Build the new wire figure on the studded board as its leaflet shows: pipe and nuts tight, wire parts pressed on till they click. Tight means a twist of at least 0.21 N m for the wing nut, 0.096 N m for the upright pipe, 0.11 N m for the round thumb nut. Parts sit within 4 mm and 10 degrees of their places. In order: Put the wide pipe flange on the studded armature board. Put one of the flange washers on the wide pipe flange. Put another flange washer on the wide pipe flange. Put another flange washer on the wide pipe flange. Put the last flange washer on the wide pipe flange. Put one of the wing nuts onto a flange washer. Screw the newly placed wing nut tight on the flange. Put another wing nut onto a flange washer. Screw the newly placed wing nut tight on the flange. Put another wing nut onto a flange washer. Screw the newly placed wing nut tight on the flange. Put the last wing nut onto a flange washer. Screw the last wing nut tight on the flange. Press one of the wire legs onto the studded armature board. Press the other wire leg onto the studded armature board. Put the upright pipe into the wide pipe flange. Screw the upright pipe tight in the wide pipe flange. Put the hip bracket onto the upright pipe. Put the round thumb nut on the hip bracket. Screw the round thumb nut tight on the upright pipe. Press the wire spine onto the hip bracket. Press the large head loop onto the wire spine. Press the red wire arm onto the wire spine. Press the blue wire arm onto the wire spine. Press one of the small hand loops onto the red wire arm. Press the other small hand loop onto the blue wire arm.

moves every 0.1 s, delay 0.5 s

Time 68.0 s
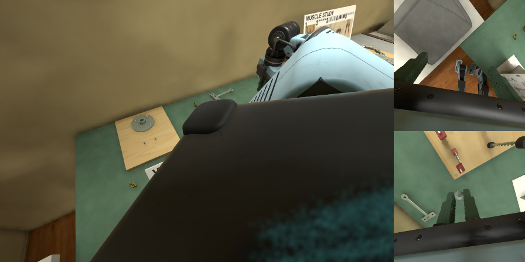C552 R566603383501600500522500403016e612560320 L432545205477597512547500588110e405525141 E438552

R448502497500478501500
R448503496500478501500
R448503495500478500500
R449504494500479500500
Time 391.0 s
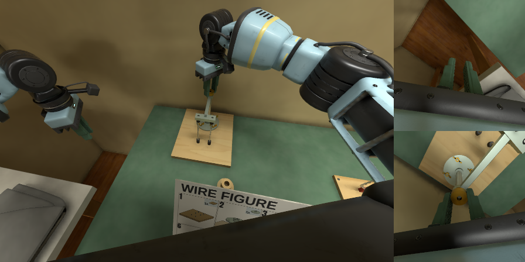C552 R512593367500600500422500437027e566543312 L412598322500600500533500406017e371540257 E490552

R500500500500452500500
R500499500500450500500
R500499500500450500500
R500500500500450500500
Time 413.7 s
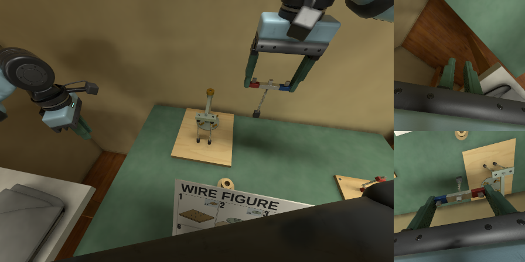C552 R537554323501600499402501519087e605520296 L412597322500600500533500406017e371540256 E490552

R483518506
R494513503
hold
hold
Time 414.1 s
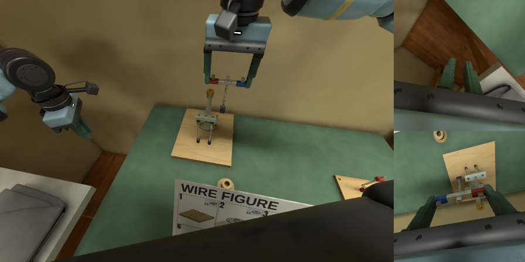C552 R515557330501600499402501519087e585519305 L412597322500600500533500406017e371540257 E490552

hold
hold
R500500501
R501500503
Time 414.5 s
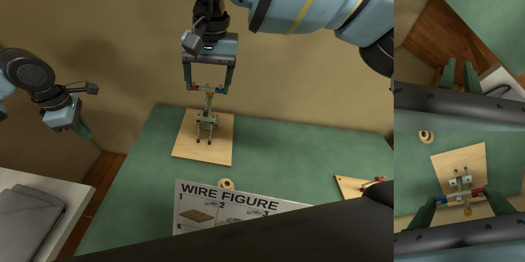C552 R506565334501600500402501519087e577522308 L412597322500600500533500406017e371540256 E490552

R501501505
R501501506
R501500506
R501500505
R501501504
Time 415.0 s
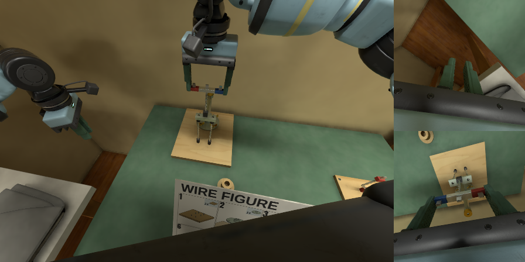C552 R506565334500600500402500519087e577522308 L412597322500600500533500406017e371540257 E490552

R500502502
R500503501
R500503500
R500503500
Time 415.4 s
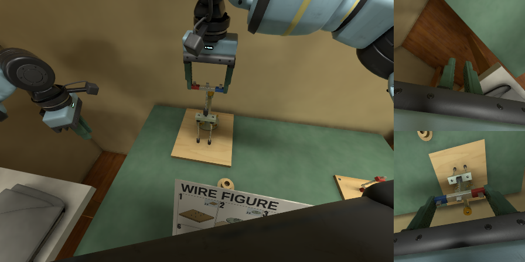C552 R507565336500600500402500519087e577522308 L412597322500600500533500406017e371540256 E490552

R500504500
R500505500
R500505500
R500504500
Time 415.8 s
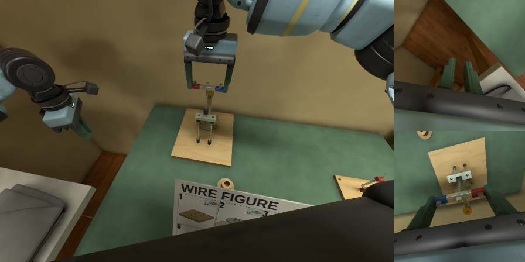C552 R507566337500600500402500519087e576523308 L412597322500600500533500406017e371540256 E490552

R500503500
R500502500
R500503500
R500504500
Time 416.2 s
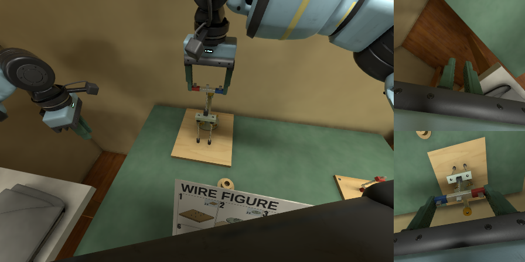C552 R507568337500600500402500519087e577524308 L412597322500600500533500406017e371540256 E490552

R500505500
R500506500
R500507500
R500509500
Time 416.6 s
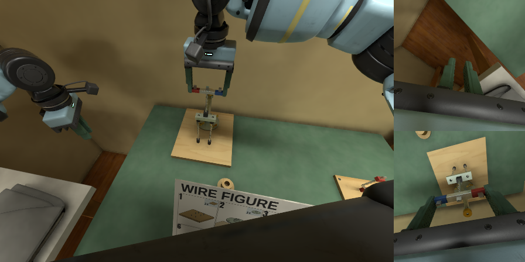C552 R507569337500600500402500519087e577524308 L412597322500600500533500406017e371540257 E490552

R500510500
R500511501
hold
R500500501500500500500
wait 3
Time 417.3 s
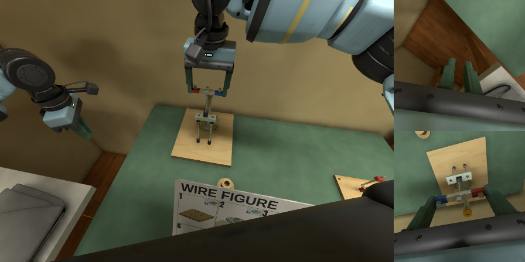C552 R507569338500600501402500519087e577525309 L412597322500600500533500406017e371540257 E490552

hold
hold
R500500500500499500500
R500499500
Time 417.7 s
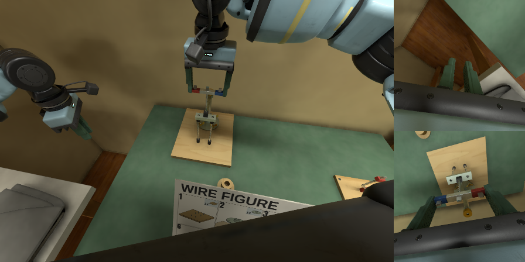C552 R507569337500600500402500519087e577525308 L412597322500600500533500406017e371540256 E490552

hold
hold
hold
R500499500500499500513
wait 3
R500497500
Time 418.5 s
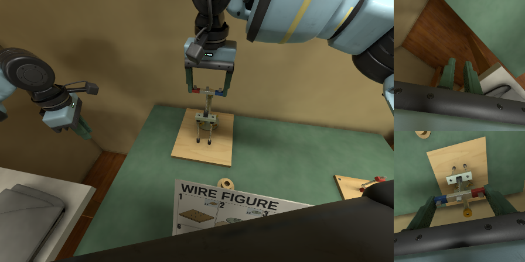C552 R507569337500600500402500519087e577525308 L412597322500600500533500406017e371540256 E490552

R500490500
R504482498
R511476494500498500500
R523477489500495500496
R536480484500493500500
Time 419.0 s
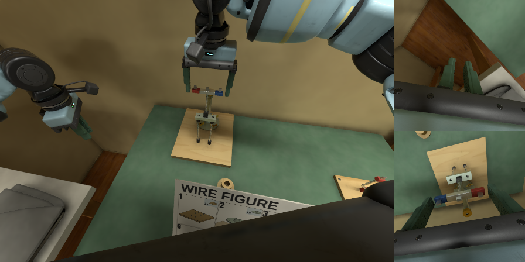C552 R507569337500600500402500518100e577525308 L412597322500600500533500406017e371540256 E490552

R545487480499491500493
R549492478499489500500
R549497478500489500496
R549500478500489500500
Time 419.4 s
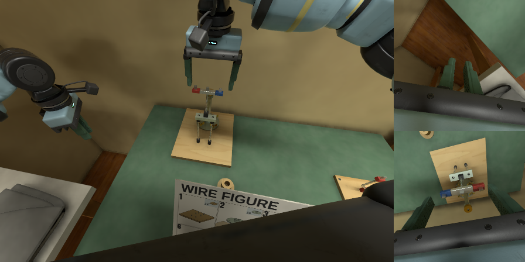C552 R509562336500600500402500517100e579521307 L412597322500600500533500406017e371540256 E490552

R549502478499488499496e544508474
R549504478499488499500e542509471
R549505478499488500495e540512468
R549506478499488500500
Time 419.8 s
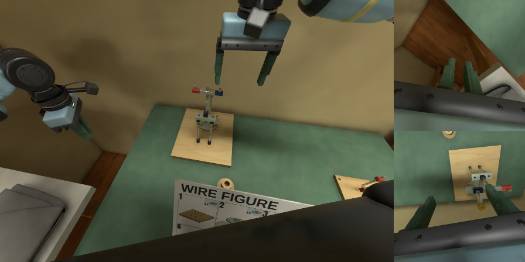C552 R527555328500600500400500504092e596521301 L412597322500600500533500406017e371540256 E490552

R548507478500489500496
R548508478500489499500
R548509478500488499496
R548510479499488500500
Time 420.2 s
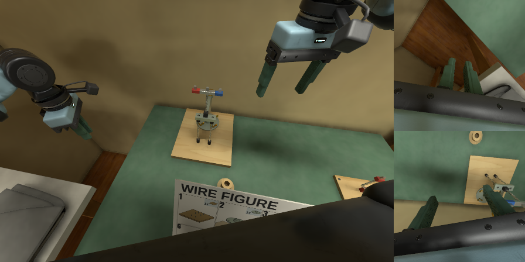C552 R549556318500600500401500486084e616525290 L412597322500600500533500406017e371540257 E490552

R548511479499489500496
R548512478500489499500
R548513478500488499496
R547514479500488500500
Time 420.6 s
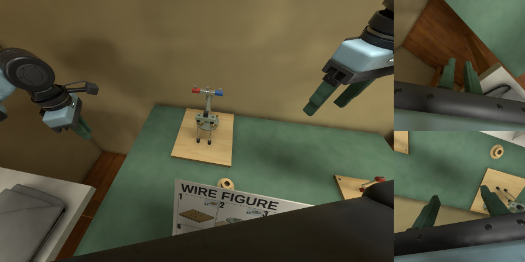C552 R570559308500600500405500469075e633532272 L412597322500600500533500406017e371540256 E490552

R546515479500489500496
R546515479500488500500
R546516480500488500496e498502448
R546518480500488500500e495491446
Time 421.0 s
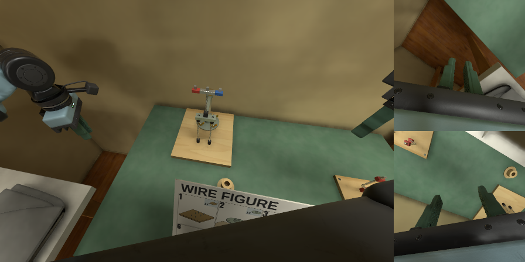C552 R592564298500600500412500452067e643540250 L412597322500600500533500406017e371540256 E490552

R546519479500488499495e491481451
R546519479500488499500e489478456
R545520480500488499496e489482464
R545522480500488500500
